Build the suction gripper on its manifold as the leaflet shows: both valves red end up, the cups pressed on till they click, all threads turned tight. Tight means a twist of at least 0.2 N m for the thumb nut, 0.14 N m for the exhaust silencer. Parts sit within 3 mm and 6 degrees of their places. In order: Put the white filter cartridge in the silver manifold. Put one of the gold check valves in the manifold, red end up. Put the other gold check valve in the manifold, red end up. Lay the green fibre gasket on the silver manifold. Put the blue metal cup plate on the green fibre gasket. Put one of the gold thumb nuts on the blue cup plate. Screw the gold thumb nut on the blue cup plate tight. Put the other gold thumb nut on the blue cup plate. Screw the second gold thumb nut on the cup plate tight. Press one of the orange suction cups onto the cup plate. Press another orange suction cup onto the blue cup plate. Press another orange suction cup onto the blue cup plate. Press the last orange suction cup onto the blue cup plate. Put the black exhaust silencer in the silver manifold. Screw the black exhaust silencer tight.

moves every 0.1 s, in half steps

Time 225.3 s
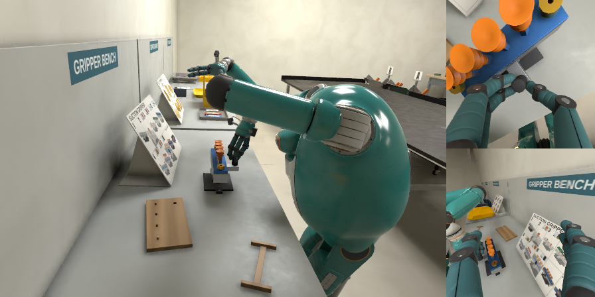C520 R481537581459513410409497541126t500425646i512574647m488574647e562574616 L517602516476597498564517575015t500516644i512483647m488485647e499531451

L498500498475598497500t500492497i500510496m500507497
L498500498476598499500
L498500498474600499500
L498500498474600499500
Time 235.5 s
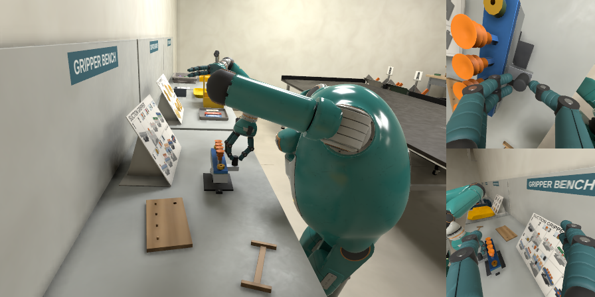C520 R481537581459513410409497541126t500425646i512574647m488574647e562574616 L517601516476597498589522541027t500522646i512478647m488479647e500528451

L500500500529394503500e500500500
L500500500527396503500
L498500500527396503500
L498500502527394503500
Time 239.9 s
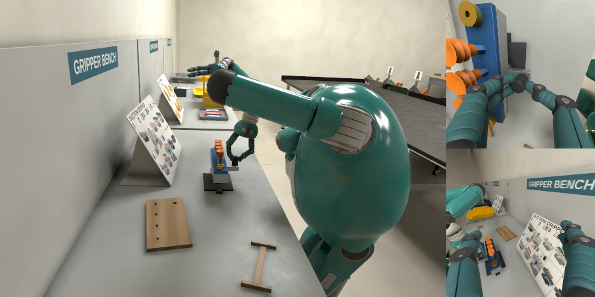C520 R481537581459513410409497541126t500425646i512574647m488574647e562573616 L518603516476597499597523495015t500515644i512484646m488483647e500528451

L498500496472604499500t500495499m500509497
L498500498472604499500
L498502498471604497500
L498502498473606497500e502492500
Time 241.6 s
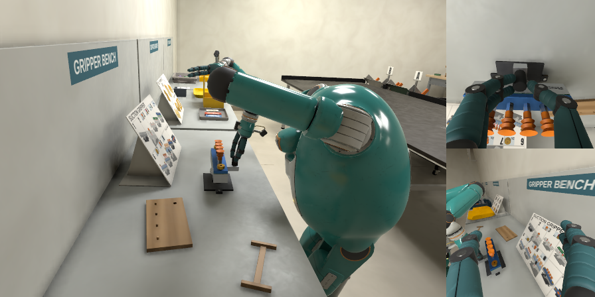C520 R481537581459513410409497541126t500425646i512574647m488574647e562573616 L517602515476597498517502401020t500520646i512483646m488482646e500526451

L500498500529396503500
L502498500527396503500i500497500
L502500500527394503500i500499500m500499500
L502500502529394503500i500499501m500499501
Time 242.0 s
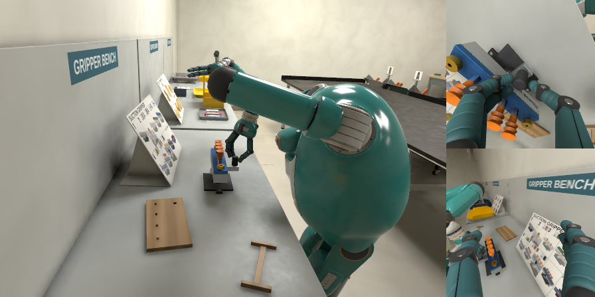C520 R481537581459513410409497541126t500425646i512574647m488574647e562573616 L517601515476597498581519444025t500523646i512481646m488481645e500526451

L502502502529396503500i500499501m500499501e500498502
L500500502527396503500m500499501
L500500502527396503500i500499500
L500500502529394503500m500499500
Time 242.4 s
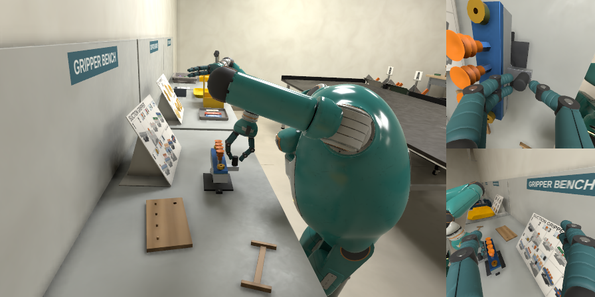C520 R481537581459513410409497541126t500425646i512574647m488574647e562573616 L517601516476597498595524521026t500523646i512479646m488479647e500526452

L500500502529394503500
L498500500527396503500
L498500500527396503500e500498500
L500500502529396503500
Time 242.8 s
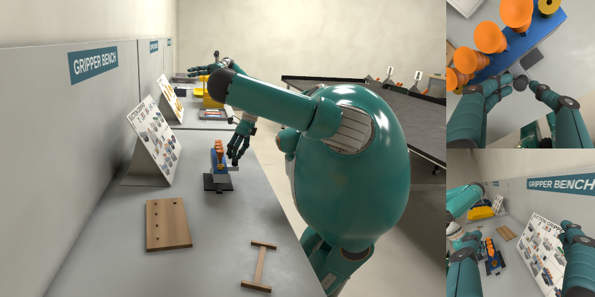C520 R481537581459513410409497541126t500425646i512574647m488574647e562574616 L517601516476597498551514585027t500523646i512479646m488479646e500527452

L500500502529394503500
L498500500527394503500
L498500500527396503500
L498500500527396503500e500498498
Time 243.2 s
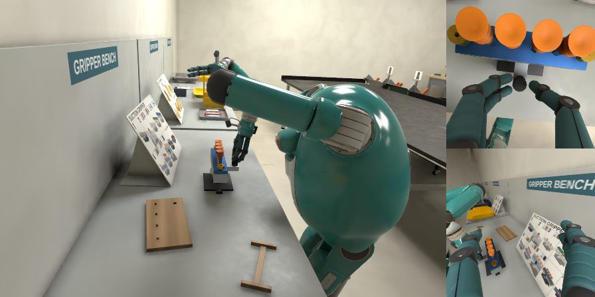C520 R481537581459513410409497541126t500425646i512574647m488574647e562574616 L517601516476597498475496597027t500523646i512479646m488479646e500528451

L498500498527394503500
L498500498527394503500
L500502498529396503500
L500502500529396503500
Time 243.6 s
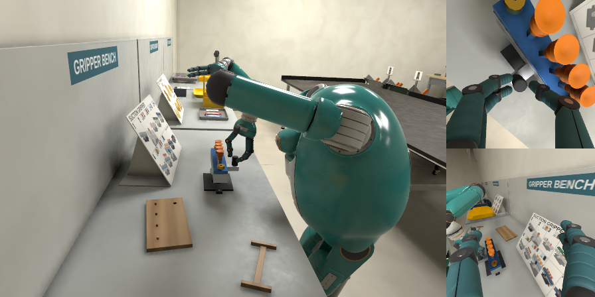C520 R481537581459513410409497541126t500425646i512574647m488574647e562574616 L516602516476597499415480549027t500523646i512479646m488479646e499528451

L500502500527396503500
L500504498527394503500e500502500
L500504498527394503500
L502502500529396503500
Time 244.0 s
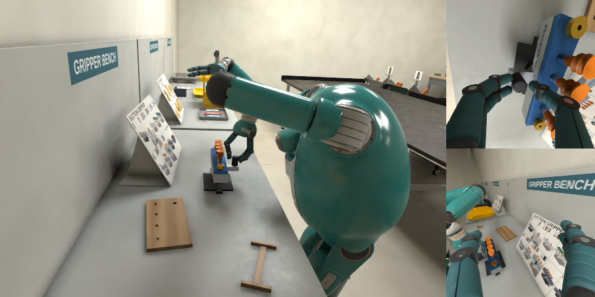C520 R481537581459513410409497541126t500425646i512574647m488574647e562573616 L516602516476597498408476470027t500523646i512479646m488479646e499529451

L502504500526402501500
L500502498516438500500
hold
L500500500
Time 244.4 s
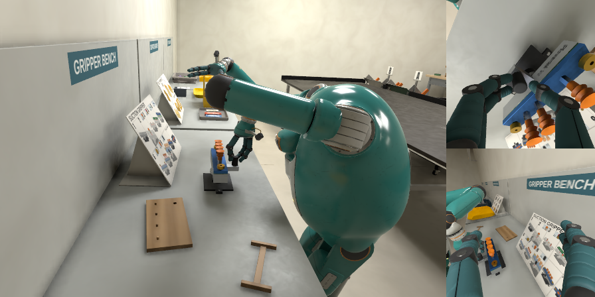C520 R481537581459513410409497541126t500425646i512574647m488574647e562573616 L516603515476597498425481437027t500523646i512479646m488479646e499531450

L500500500500500500500
hold
L500500500t500495499i500503500m500504500
L500500500498502500500t500494499i500504500m500505500
L500500500498504500500t500494500i500504500
L500500500498506500500t500498500i500504500m500505500
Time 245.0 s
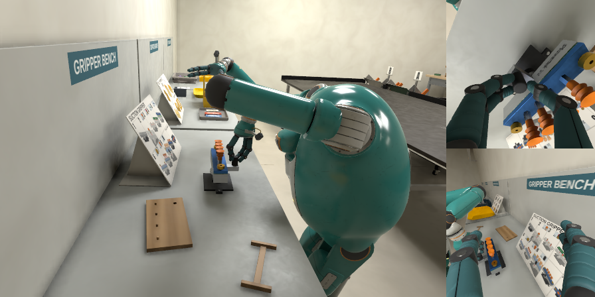C520 R481537581459513410409497541126t500425646i512574647m488574647e562573616 L516603515476597498424480438019t500518646i512482646m488482647e499531451

L500500502498514500500i500501500m500501500
L500500502488548499500t500495498i500503499m500503499
L500500502478584499500t500491496i500505498m500505498e502488504
L500500502474600499500t500490496i500506498m500506498
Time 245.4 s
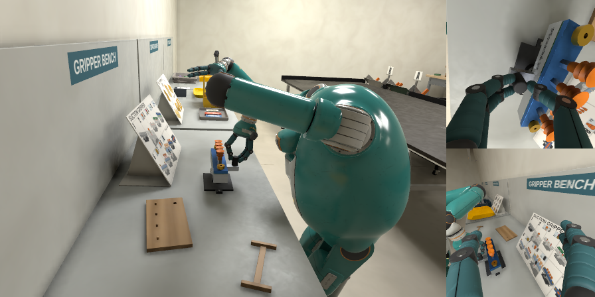C520 R481537581459513410409497541126t500425646i512574647m488574647e562573616 L516603516476597498405476478017t500518645i512484646m488484646e499530451

L500500502473604497500t500489496i500506498m500507498
L500500502471604497500m500506498
L500500502471604497500
L502500502471606497500t500493498i500502500m500504499
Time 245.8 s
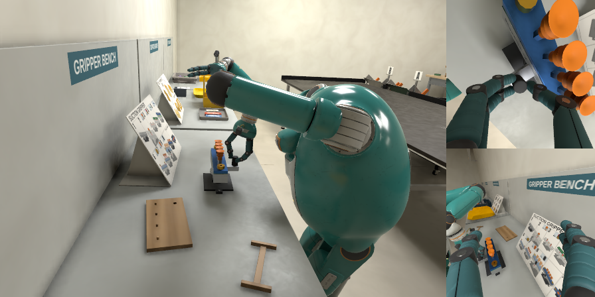C520 R481537581459513410409497541126t500425646i512574647m488574647e562573616 L516603516476597498419481555016t500517645i512484646m488484646e499529451

L502500502471606497500i500502499
L502500500472604499500i500503499m500505499
L502500500474604499500m500504499e504490504
L502502500471604497500
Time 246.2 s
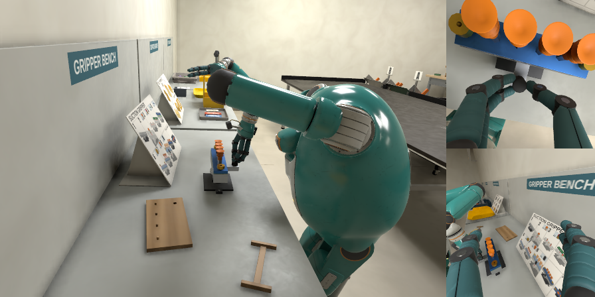C520 R481537581459513410409497541126t500425646i512574647m488574647e562573616 L517603516475597498482497598016t500517645i512484646m488484646e500528452

L502500500471604497500
L502500498471604497500
L502500498471604497500t500494498i500506498m500505499
L500502498471604497500t500493497i500507497m500506498
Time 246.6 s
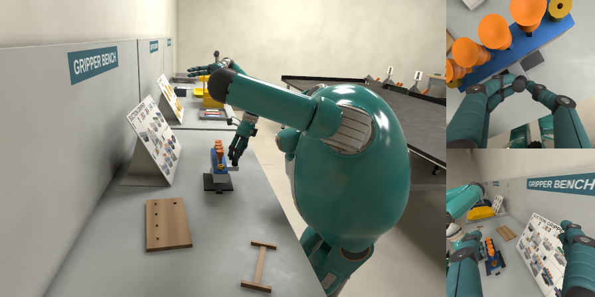C520 R481537581459513410409497541126t500425646i512574647m488574647e562573616 L517603516475597498556516581016t500516645i512483647m488484647e500527452

L500502498471604497500t500492497i500508497m500507497
L500500496471604497500
L498500496471604497500t500493498
L498502498471604497500e502492500
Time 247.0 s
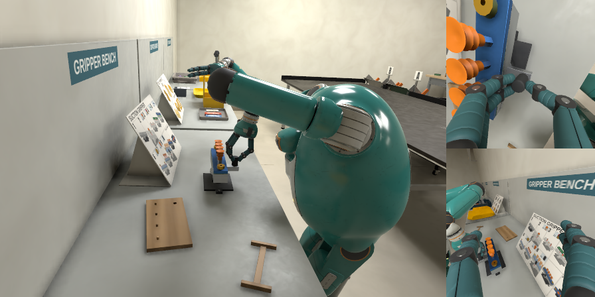C520 R481537581459513410409497541126t500425646i512574647m488574647e562573616 L517603516476597498596524515015t500515644i512483646m488484647e500527452

L498502498471604497500
L498500498472604499500
L498500498472604499500
L498500500471604497500
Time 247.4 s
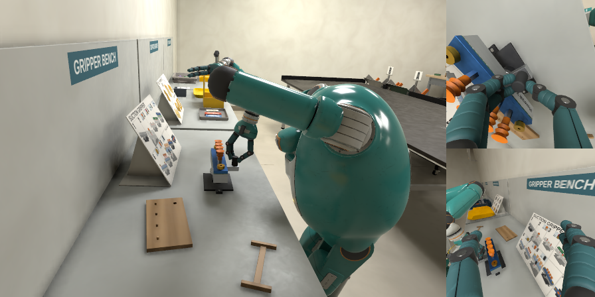C520 R481537581459513410409497541126t500425646i512574647m488574647e562573616 L517603515475597498577518439015t500516645i512484646m488484647e501526452

L498500500471604497500
L498500500473604497500
L498500500473606497500
L500502500471606497500i500505499
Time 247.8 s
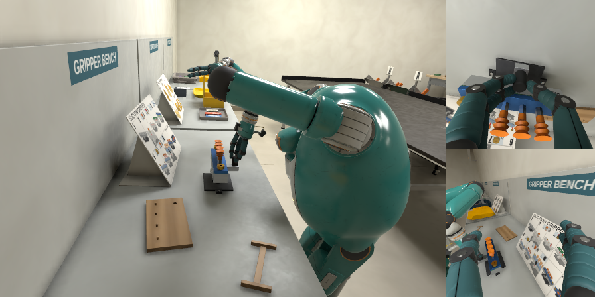C520 R481537581459513410409497541126t500425646i512574647m488574647e562573616 L517603515476597499511502401015t500517645i512485645m488485646e500525451

L500502500474598499500e503492506
L500500500482560500500
L500500500492522499500
Lt500490496m500504499
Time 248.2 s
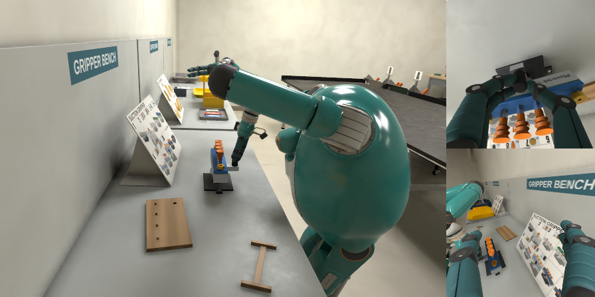C520 R481537581459513410409497541126t500425646i512574647m488574647e562574616 L517603516476597498474492404015t500518646i512485645m488486645e501524452

L500500498500500500500
hold
Lt500492497i500503499m500503499
L500498500500498500500t500498499i500501500m500501500
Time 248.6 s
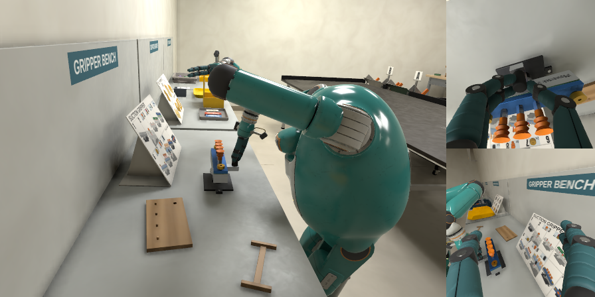C520 R481537581459513410409497541126t500425646i512574647m488574647e562574616 L517603515476597499474492404016t500517646i512485645m488485646e501524451

L500496500502488502500t500501500i500499500m500499500
L502494500510454503500t500503500i500498500m500498500
L502496500521416504500t500504500i500497500m500497500
L500496500527398503500i500497500
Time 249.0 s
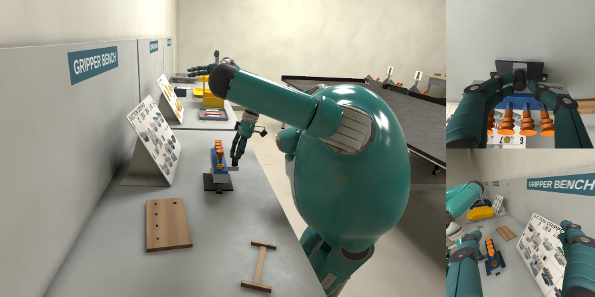C520 R481537581459513410409497541126t500425646i512574647m488574647e562574616 L517602515475597498517502402022t500521646i512482645m488482646e501524452

L500498500529396503500m500498500
L502500502529396503500t500502500e502498500
L502500502529396503500i500499501m500498500
L502500502529396503500i500498501
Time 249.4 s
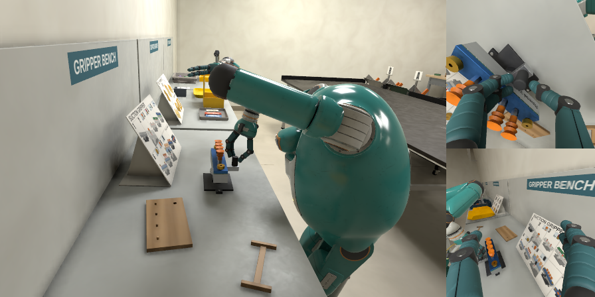C520 R481537581459513410409497541126t500425646i512574647m488574647e562573616 L517601516475597498581519444026t500523646i512480646m488480646e501524452

L500502500529396503500m500498501
L500500502529396503500
L500500502529396503500e500496502
L500500502527396503500
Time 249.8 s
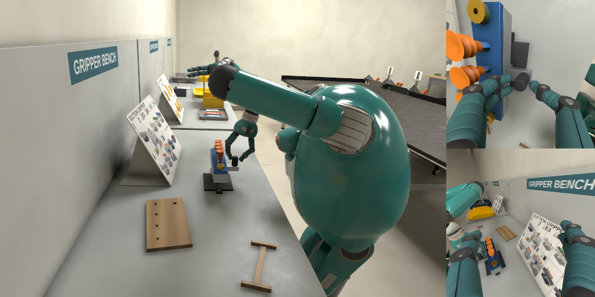C520 R481537581459513410409497541126t500425646i512574647m488574647e562573616 L517602516475597498595524521028t500523646i512479646m488478647e501525452

L500498500527394503500
L500498502529394503500
L498500500529396503500
L498500500529396503500
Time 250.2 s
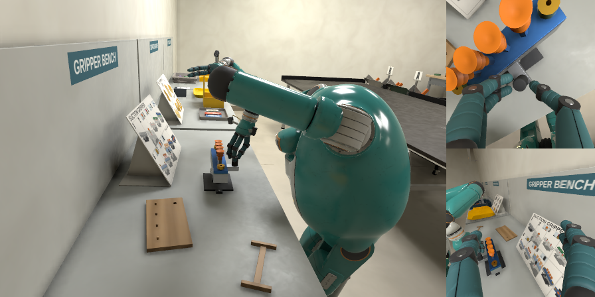C520 R481537581459513410409497541126t500425646i512574647m488574647e562574616 L517601516476597498550514585028t500523646i512479646m488478647e500525452

L498500500529396503500e502498500
L498500500527396503500
L498500500527394503500
L500502500529394503500
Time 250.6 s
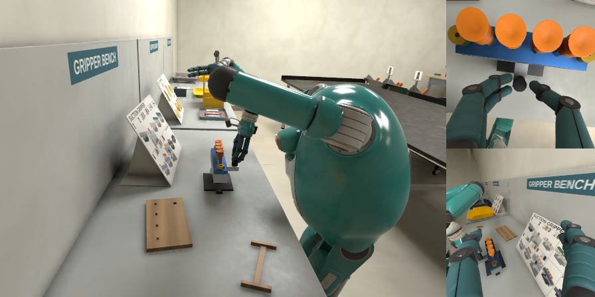C520 R481537581459513410409497541126t500425646i512574647m488574647e562573616 L517602516476597498475496597028t500523646i512479646m488478647e500526452

L500500500529396503500
L500500498527396503500e500498500
L498502498527396503500
L500502500529396503500
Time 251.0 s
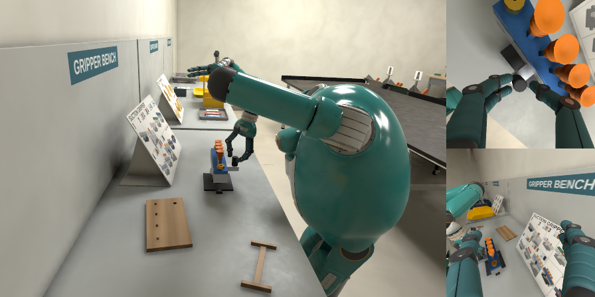C520 R481537581459513410409497541126t500425646i512574647m488574647e562574616 L516602516475597498415480549028t500523646i512479646m488478647e500526452

L500502500529394503500
L500504498529394503500
L500504498529396503500e500502500
L500502498527396503500
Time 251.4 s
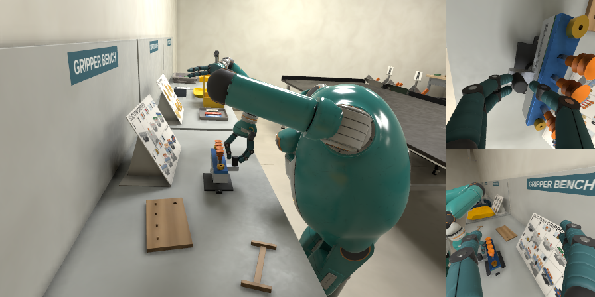C520 R481537581459513410409497541126t500425646i512574647m488574647e562573616 L516602516475597498408476471028t500523646i512479646m488478647e500527451

L500502500525402503500
L500502500516438502500
L500500500
hold
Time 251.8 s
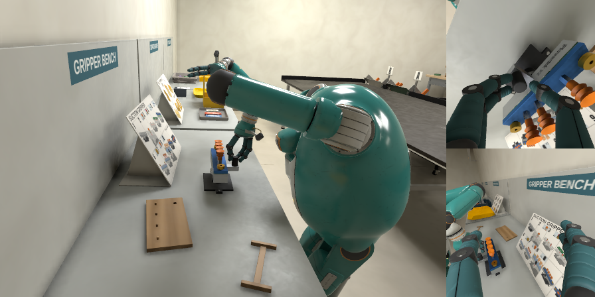C520 R481537581459513410409497541126t500425646i512574647m488574647e562573616 L516603515475597498425479437028t500523646i512479646m488478647e500528451

hold
L502500500500502500500t500494500i500505500m500506500
L502502500500504498500
L502502500498506498500t500494500i500505500m500506500
L500500500496514498500t500498499i500501500m500502499
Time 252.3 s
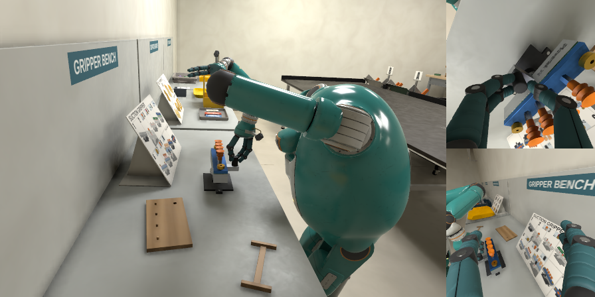C520 R481537581459513410409497541126t500425646i512574647m488574647e562573616 L517603515476597498423480439019t500519646i512483647m488483647e500528451

L500500502488548499500t500495498i500502499m500503498
L500500502479584496500t500492496i500504498m500506497
L500500502475602497500t500490496i500506498m500507498
L500500502473604497500m500506498e502490502
